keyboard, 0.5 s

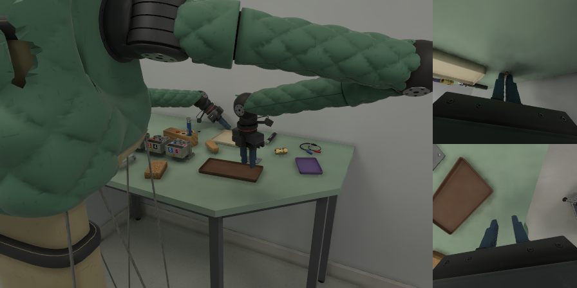R 104 541 1073, 5 100 4, 64 0 -77, 30. L 52 643 1692, 70 71 -12, 17 0 99, 5. Base. Camera 658, -1 40 92, 100 1 0

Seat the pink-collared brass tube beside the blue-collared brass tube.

R> d1 L> a9 r1 s1 q1 x1
